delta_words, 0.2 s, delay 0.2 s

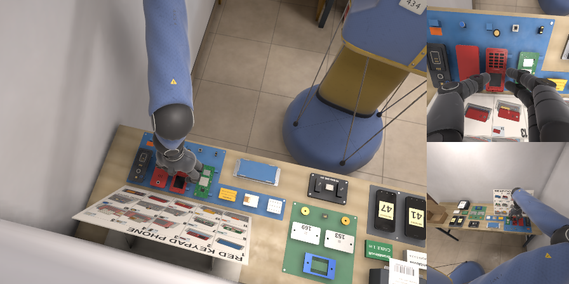R -125 958 295, 0 100 -1, 97 0 -25, 31, tips 0 -27 177, 15 26 178, -15 26 178. Base. Camera 1012, -2 92 38, 100 3 0

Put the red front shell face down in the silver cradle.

R left 1 down 17 away 1 close 1t500500500i500500501m500500501 B500500500
